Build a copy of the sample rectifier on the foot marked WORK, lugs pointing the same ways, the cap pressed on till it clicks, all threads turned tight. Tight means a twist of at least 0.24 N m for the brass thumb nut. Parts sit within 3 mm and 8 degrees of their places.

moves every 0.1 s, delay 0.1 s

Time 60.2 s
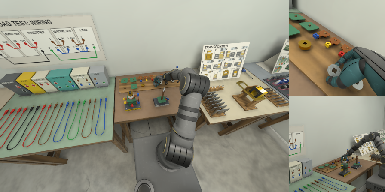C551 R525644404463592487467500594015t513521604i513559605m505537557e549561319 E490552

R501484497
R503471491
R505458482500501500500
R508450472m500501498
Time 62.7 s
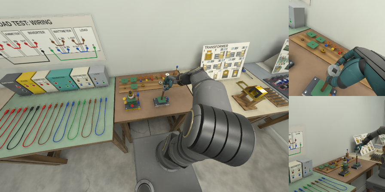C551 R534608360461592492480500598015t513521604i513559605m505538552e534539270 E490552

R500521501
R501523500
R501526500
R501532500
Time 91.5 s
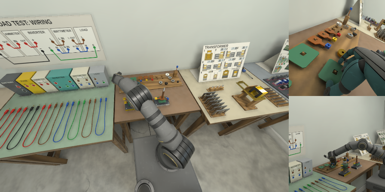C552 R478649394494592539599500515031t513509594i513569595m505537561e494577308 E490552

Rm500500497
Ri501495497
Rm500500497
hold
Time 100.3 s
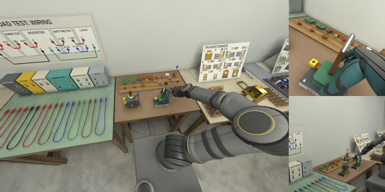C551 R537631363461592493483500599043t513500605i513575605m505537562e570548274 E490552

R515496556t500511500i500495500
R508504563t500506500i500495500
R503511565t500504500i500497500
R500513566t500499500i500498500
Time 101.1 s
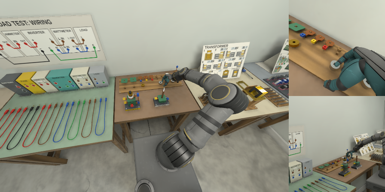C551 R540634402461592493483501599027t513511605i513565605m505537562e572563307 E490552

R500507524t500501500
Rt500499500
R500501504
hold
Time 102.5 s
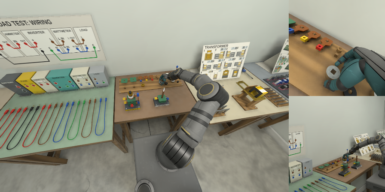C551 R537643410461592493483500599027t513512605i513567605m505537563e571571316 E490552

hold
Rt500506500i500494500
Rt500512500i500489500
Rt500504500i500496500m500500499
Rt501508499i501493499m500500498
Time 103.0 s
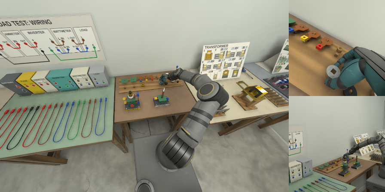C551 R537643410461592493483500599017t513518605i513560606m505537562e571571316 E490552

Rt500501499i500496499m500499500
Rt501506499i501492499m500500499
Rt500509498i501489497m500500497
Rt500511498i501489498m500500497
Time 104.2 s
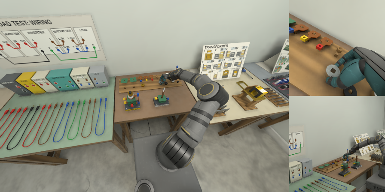C551 R537643410461592493483500599015t513520604i513558605m505537555e571570316 E490552

R501470489500499500500
R501458477500497500500
R501450465500495500500m500501499
R500448455500493500500
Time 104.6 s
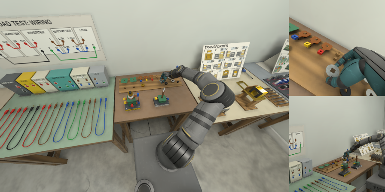C551 R538632404461592493481500598015t513520604i513558605m505537553e571563308 E490552

R499450449500493500500
R498453446500493500500
R496455444499493500500
R495456443499493500500
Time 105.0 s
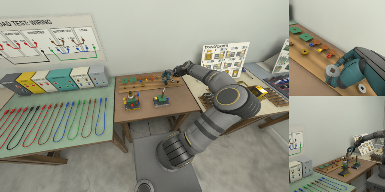C551 R537615387462592491474499597015t513520604i513558605m505538553e569552291 E490552

R493458442499493500500e482477444
R492461442499494500500e483483443
R491471448499494501500e489491449
R492486458499495501500
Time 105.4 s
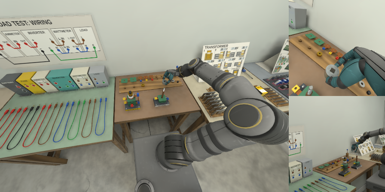C551 R535603368464592488468499595015t513520604i513558605m505538553e564545273 E490552

R494497472
R497501485
hold
hold
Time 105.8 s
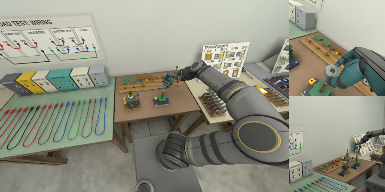C551 R534602361463592487465500594015t513520604i513558605m505538553e564546267 E490552

hold
hold
R501500500500504500500
R502501499500508500500
R503502499500512500500
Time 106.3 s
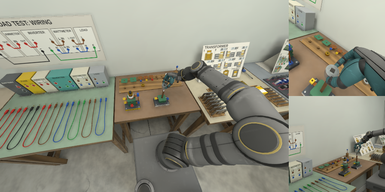C551 R534602360463592488468500595015t513520604i513558605m505538553e564546265 E490552

R503504499500512500500
R502508500500509500500
R501513500
R500517500
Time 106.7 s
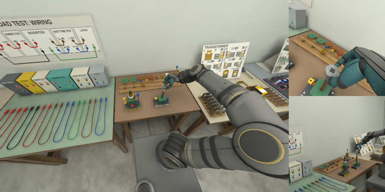C551 R535604360462592492479500598015t513520604i513558605m505538553e562545263 E490552

R500518501
R500519501
R500519501
R500520500
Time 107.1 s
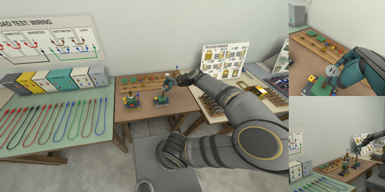C551 R535611360461592492479500598015t513520604i513558605m505538553e563545264 E490552

R500521500
R500524500
R500529500
R500533501
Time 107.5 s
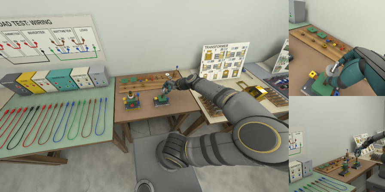C551 R535618360461592492479500598015t513520604i513558605m505538553e565546267 E490552

R500534501
R500530501
R500524500
R500515500
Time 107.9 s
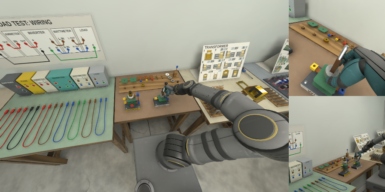C551 R534629360461592492479500598015t513520605i513558605m505538553e569548272 E490552

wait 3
Rt500508498i501492498
Rt500503500i500497500
Rt500499500i500501500
Rt500499500i500501500
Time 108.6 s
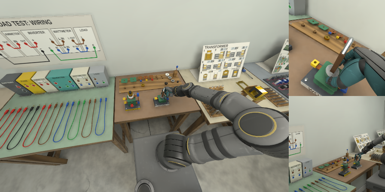C551 R535630360462592492479500598018t513518605i512560606m505538553e569548272 E490552

Rt500498500i500502500
Rt500498500i500502500
Rt500494500i500506500m500500501
Rt500490500i500510500m500499505
Rt500485500i500514500m500498506
Rt500483500i500517500m500499506
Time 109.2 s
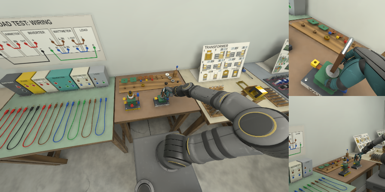C551 R535630360462592492479500598031t513509605i512570606m505537557e569548272 E490552

Rt500483499i500517499m500500505
Rt500488499
hold
Rm500500501
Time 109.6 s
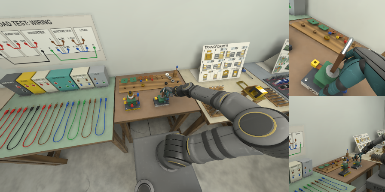C551 R535630360462592492479500598057t513492604i512586605m505536561e569548272 E490552

Rm500500501
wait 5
R502499502
R511496508
R519493517500501500500
R519492535
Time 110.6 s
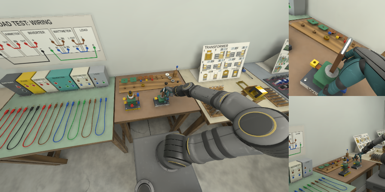C551 R536630361461592492479500598057t513492604i512587605m505536562e570549273 E490552

R512494552
R500498564500502499500
R489503569
R480506569500502499500
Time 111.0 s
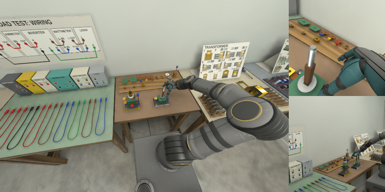C551 R540628378461592492480500598057t513492604i512587605m505536562e571552289 E490552

R475509568
R471512566500502500500
R469513564
R468514563e482536554
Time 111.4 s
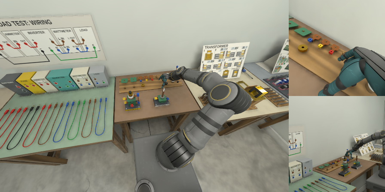C551 R532631399461592492482501598057t513492604i512587605m505536562e567560309 E490552

R470514560e483542550
R476513552e486543542
R483510541e487537532
R490506526e491524519
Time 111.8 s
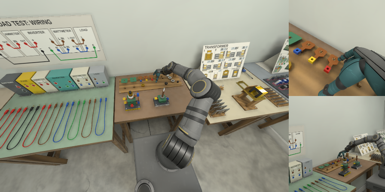C551 R522635418461592492482501598057t513492604i512587605m505536562e562573323 E490552

R495502513501501500500e495512509
Re499504503
hold
hold
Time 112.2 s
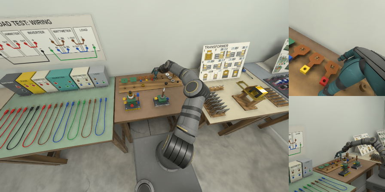C551 R520636423461592493483501599057t513492604i512587605m505536562e560576326 E490552

hold
R496506504500501500500
R492512507e497512507
R491519508e499518508
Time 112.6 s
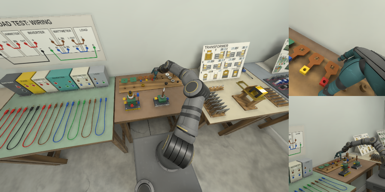C551 R519638424461592493483500599057t513492604i512587605m505536562e560578327 E490552

R495521505e503518506
R498516502e504513504
R500509501501500500500
R500503500
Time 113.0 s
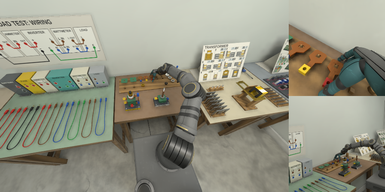C551 R518644425461592493484500599057t513492604i512587605m505536562e561583329 E490552

hold
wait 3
Rt500504501i500496501
Rt500507501i500493501
hold
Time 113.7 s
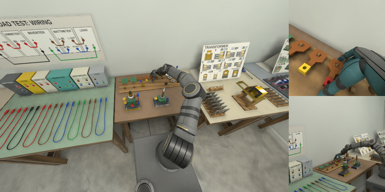C551 R518644425461592494484500599055t513493604i512585605m505536562e561583328 E490552

Ri500496500
Rt499500500i500499500
Rt500505501i500494501m500500499
Rt501511502i501489502m500500497
Rt501514502i501487502
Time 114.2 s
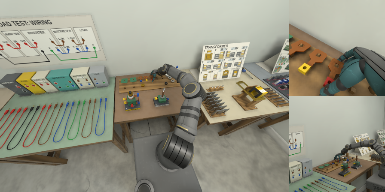C551 R518644425461592494484500599047t512498605i512579606m505537561e561583328 E490552

Rt501513501i501487501m500500497
R500500500m500500497
hold
Rm500500497
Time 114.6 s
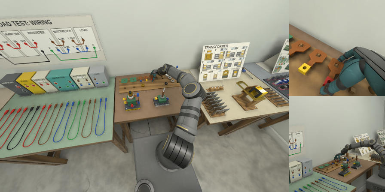C551 R518644425461592494484500599046t513499605i513578606m505537557e561583329 E490552

hold
hold
Rm500500498
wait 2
R500498500m500501498
R500497500
hold
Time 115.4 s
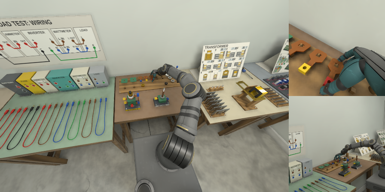C551 R518644425461592494484500599046t513499605i513578606m505537553e561583329 E490552

R500497500
hold
hold
hold
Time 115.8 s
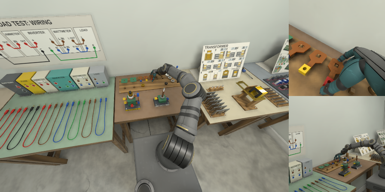C551 R518643425461592494484500599046t513499605i513578606m505538553e561582328 E490552

R500496500
R500490499
R500481495
R499474487
R499468475
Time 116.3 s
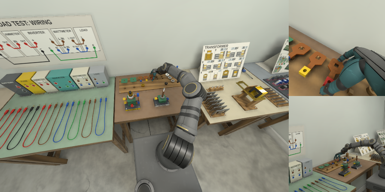C551 R518640424461592494484500599046t513499605i513578606m505538553e561579327 E490552

R498464462
R499463451
R500464444
R502466440499501500500
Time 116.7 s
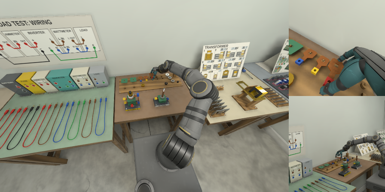C551 R517628412461592495484499599046t513499605i513578606m505538553e566565315 E490552

R504467438
R507469437
R510470437
R513471438
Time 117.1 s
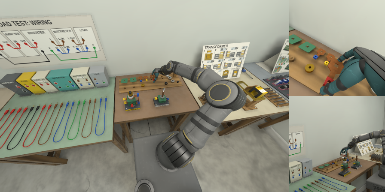C551 R519617392461592495485499599046t513499605i513578606m505538553e568552295 E490552

R516472438499500500500
R520473439
R523474441
R526478447
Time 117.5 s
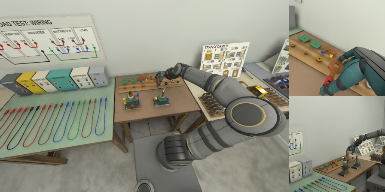C551 R525608372462592495486500599046t513499605i513578606m505538553e570548273 E490552

R526484454
R522494466500500500500
R517503477
R510506488
